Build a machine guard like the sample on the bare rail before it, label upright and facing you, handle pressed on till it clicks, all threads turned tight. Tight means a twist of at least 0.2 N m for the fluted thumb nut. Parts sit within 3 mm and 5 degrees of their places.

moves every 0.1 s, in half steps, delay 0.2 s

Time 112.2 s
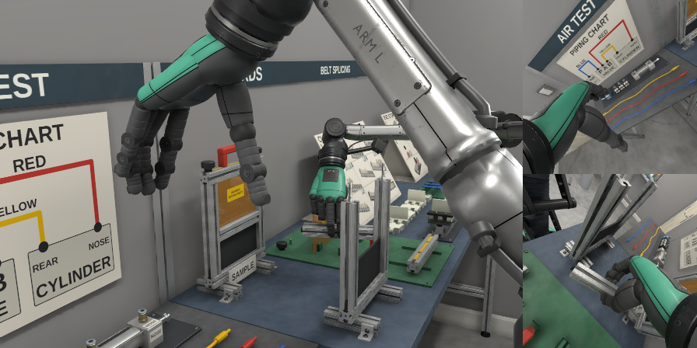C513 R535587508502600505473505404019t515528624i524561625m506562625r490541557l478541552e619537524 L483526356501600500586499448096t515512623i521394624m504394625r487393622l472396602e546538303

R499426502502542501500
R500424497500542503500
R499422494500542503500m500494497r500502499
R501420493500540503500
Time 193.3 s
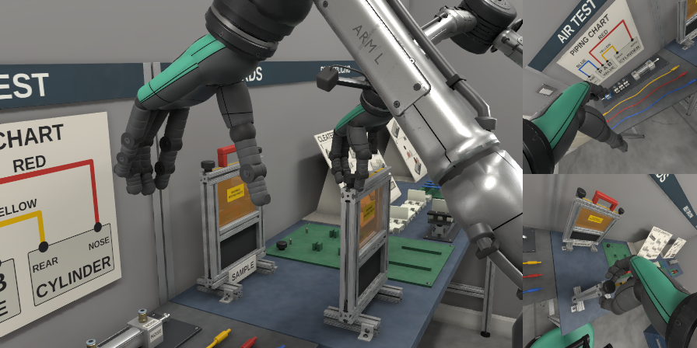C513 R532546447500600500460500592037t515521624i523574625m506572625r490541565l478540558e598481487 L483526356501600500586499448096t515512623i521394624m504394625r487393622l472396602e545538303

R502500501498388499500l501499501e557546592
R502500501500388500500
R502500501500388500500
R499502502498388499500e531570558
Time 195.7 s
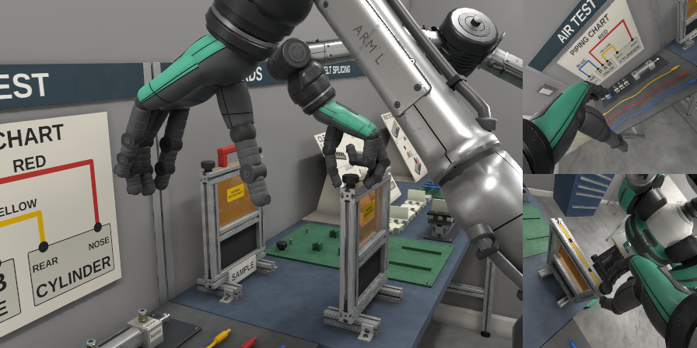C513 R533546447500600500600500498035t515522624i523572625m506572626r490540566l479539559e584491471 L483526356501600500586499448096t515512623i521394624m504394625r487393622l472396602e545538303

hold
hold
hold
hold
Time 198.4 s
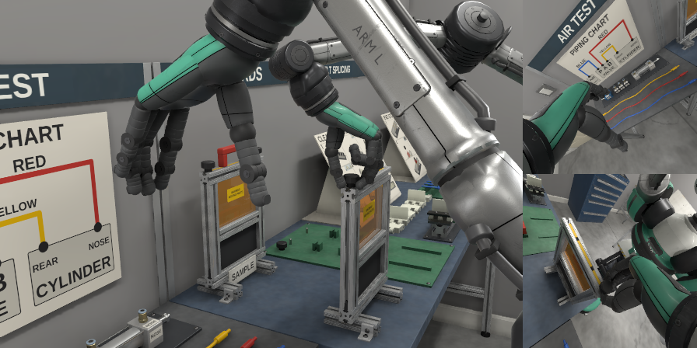C513 R533547447500600500600500505017t515527624i524564625m506556626r490540563l479539558e584490469 L483526356501600500586499448096t515512623i521394624m504394625r487393622l472396602e545538303

R500500503499602502500t502510498r500500497l500500498e516544602
R503500503500612500500t504511497m500494497l500500498e530546613
R503500503500614500500t505512497i500497499m500492496r500500497l500500498e540548614
R503500503498614499500i499495498m500496498l500501498e551556612
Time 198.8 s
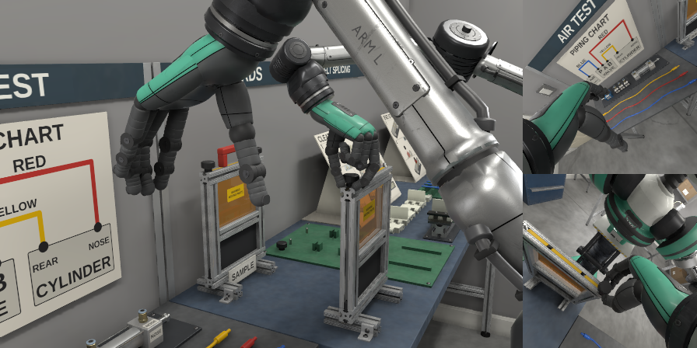C513 R533547447499600500588501452014t512529624i523560625m506556626r490540560l479539555e585495482 L483526356501600500586499448096t515512623i521394624m504394625r487393622l472396602e545538303

R503498503499612502500t506508499i499491498m500497500r500501498l500501498e564542602
R505498504499614502500t505508498i499494498
R505498504499614502500t506508498l500501499e586480569
R506500505499614502500r499501499
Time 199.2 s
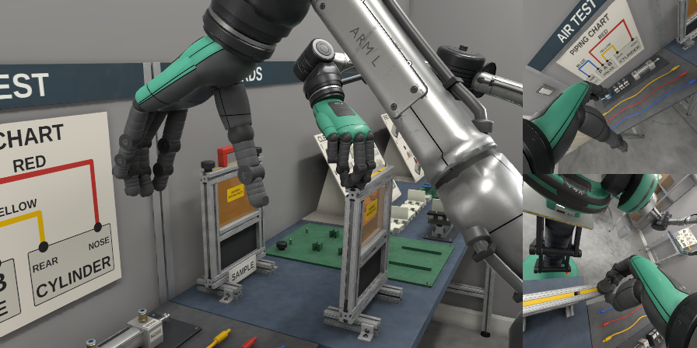C513 R532547447500600501529501404003t510536622i523559625m506548623r491541557l479540552e594505503 L482526356501600500586499448096t515512623i521394624m504394625r487393622l472396602e545538303

R509498502499612502500m499497498l500501499e587442532
R513500500499612502500i500498500r499501499e583422508
R514500498500612503500e574400478
R515498494500610503500t509505499i500498500m500494497r500501499e563382443
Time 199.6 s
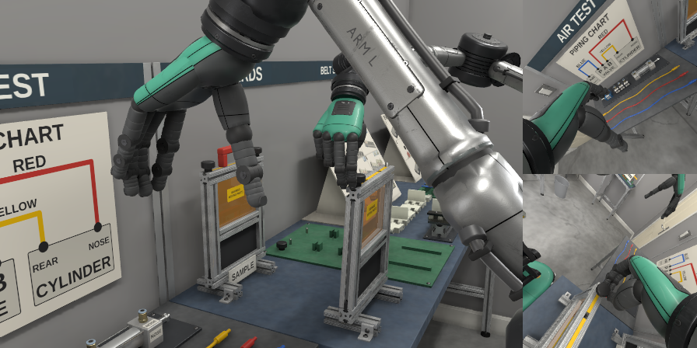C513 R531547448500600500454500411000t507540621i522556623m506551624r490542556l478542551e609499513 L482527357501600500586499448096t515512623i521394624m504394625r487393622l472396602e545538303

R514498488502608501500t510505500m500493498e552366400
R513498487502608501500r500501500e540362358
R510500488502608501500t511507499i500496499e526384339
R512502489502610501500m499492497e505426366
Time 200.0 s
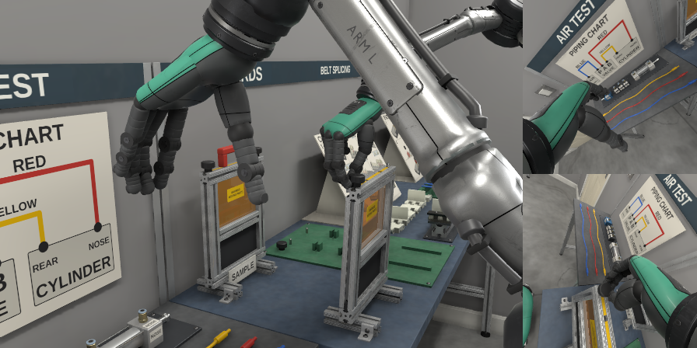C513 R532547449500600499406500466000t504540621i523556624m507550625r490543556l478542551e622478505 L482526358501600500586499448096t515512623i521394624m504394625r487393622l472396602e545538304

R510502490503610500500e476470412
R507500491503610500500m498491495e447500448
R506500489502606501500e430518469
R507500488502590501500e431526481
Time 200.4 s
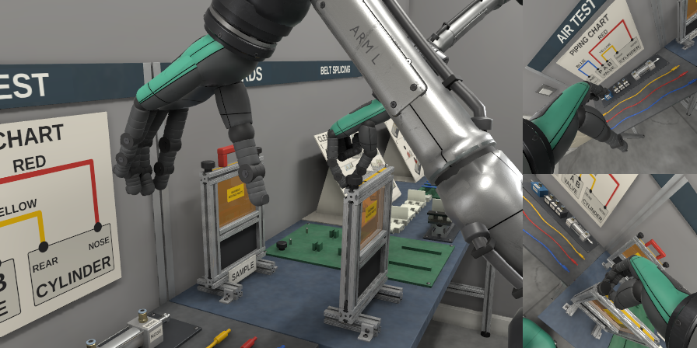C513 R532547448500600499408500538000t506543620i524557624m508553627r490543556l478542551e623462481 L483526357501600500586499448096t515512623i521394624m504394625r487393622l472396602e545538303

R507502488503566500500e443524488
R506502487502536497500e465516490
hold
hold
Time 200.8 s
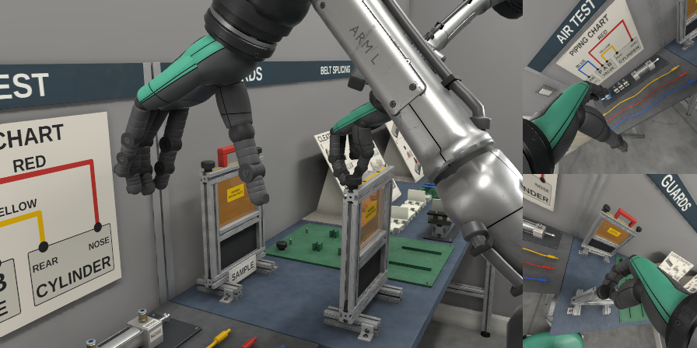C513 R532546449498600500441499581000t504545619i523554623m506557628r490543556l478542551e612466477 L483526357501600500586499448096t515512623i521394624m504394625r487393622l472396602e545538304

hold
R506502489t510502501
R505502494t510498502i500501500m499489494r500500501l500500501e493508512
R507500495t510487504i501510502m500502497r500498503l501499503e491512518
R505500497t510478505i501518502m500513497r500497506l501498507e491512518
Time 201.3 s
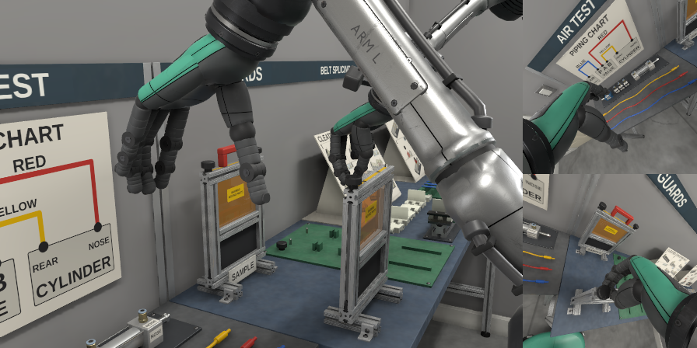C513 R532546449499600500443499582000t504545619i523553623m507558628r490543556l478542551e610467477 L483526357501600500586499448096t515512623i521394624m504394625r487393622l472396602e545538303

Rt510476505i500517502m500513498r500499505l500498504
Rt509477503m499513499r500500503
Rt510483502m500506500r500500502l500500502
Rt505493501m500502500r500500502
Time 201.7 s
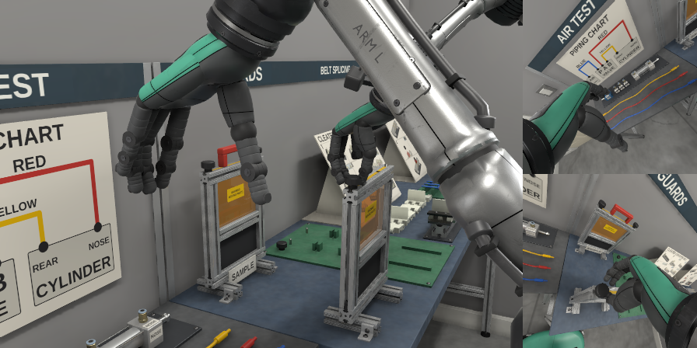C513 R533546449499600500443500582023t508530623i524569625m507568625r490540562l478540556e609469481 L483526357501600500586499448096t515512623i521394624m504394625r487393622l472396602e545538303

Rt500502500r500500502
Rt498505500r500500502l501500501
Rr500500502l501500501
Rt499502500
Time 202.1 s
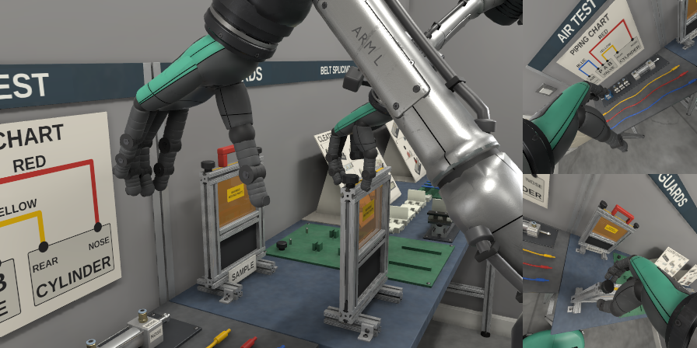C513 R533546448500600500443500582042t517516625i524573626m507573625r490541564l478540558e609469480 L483526356501600500586499448096t515512623i521394624m504394625r487393622l472396602e545538303

hold
hold
hold
hold
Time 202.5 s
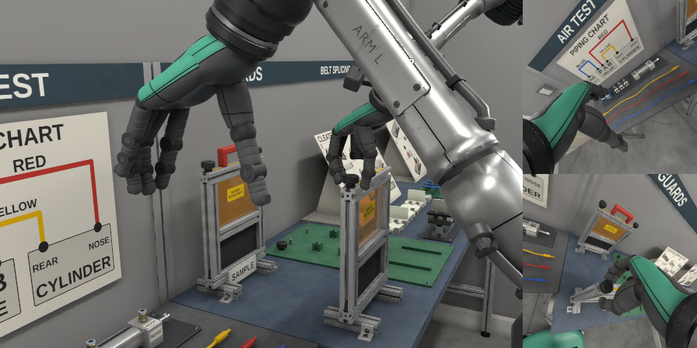C513 R533546449500600500443500582038t515520625i524573626m507573625r490541566l479540559e609469480 L483526356501600500586499448096t515512623i521394624m504394625r487393622l472396602e545538303

hold
hold
R499500502t500505500i500494500m500495500e497506507
R496500502e494510513
R495500503t500505500i500493500m500495500
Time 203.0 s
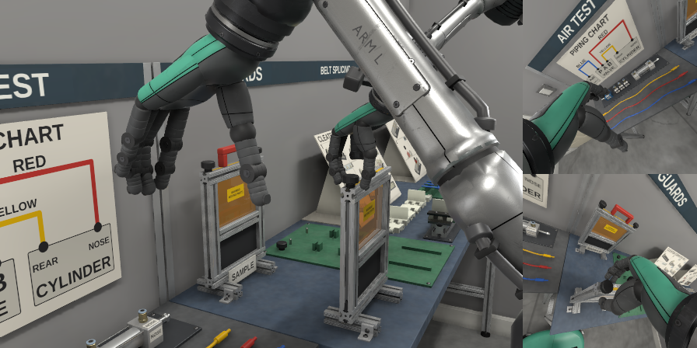C513 R533546449500600500443500582038t515520625i524573626m507573625r490541566l479540559e609469480 L483526356501600500586499448096t515512623i521394624m504394625r487393622l472396602e545538303

Rt500505500i500493500m500495500
Rt500505500i500493500m500495500
R503498500t499500500i500493500m499500500
R503498500500506500500t500507498i500496499m500497499
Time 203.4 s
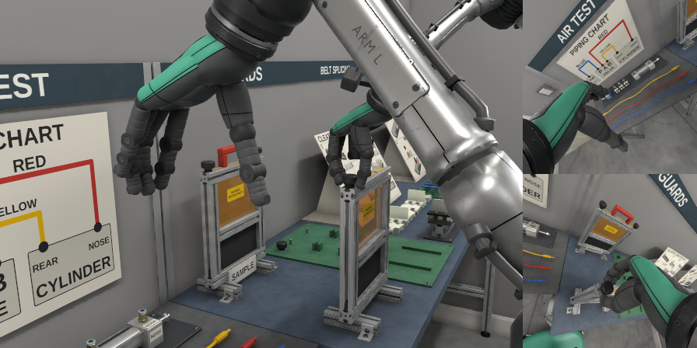C513 R532546449500600500443500582026t515525625i524565626m507567625r490541566l479540559e608470482 L483526356501600500586499448096t515512623i521394624m504394625r487393622l472396602e545538303

R503500500499514502500t502519495i499492497m500493497r500500498l500500498e488508503
R500500500499524502500t503529490i498488495m500488495r500500497e476518504
R500498500500530500500t504528490i497484494m499490496r500500497l501500497e470522502
R500498500500534500500t504527490i496481493m499489496r500500497
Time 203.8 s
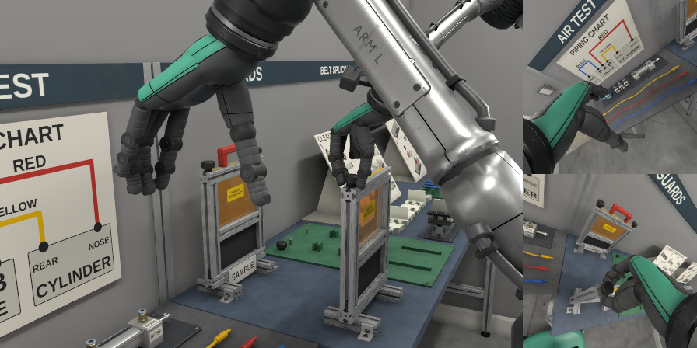C513 R533546449500600500447500585020t515527624i524563626m506563624r490541565l479540559e607471481 L483526356501600500586499448096t515512623i521394624m504394625r487393622l472396602e545538303

R501498498500536500500t504523493i496483494m499491497r500500497l501501498
R503498500500536500500t504518495i497486495m500494498r500500497l500500498
R503498500500536500500t505519494r500500497l500500498
R503498500500536500500l500500498
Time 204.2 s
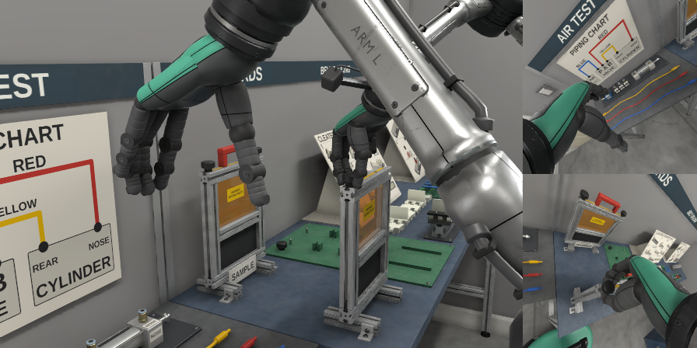C513 R532546449500600500467500594016t514530624i524562626m506561624r490541561l479540556e602474480 L483526356501600500586499448096t515512623i521394624m504394625r487393622l472396602e545538303

R501498498500536500500r500501497l500501498e478514485
R501498498500536500500e474522494
R501498498500534500500e473528502
R502498501500522500500r500501499l500501499
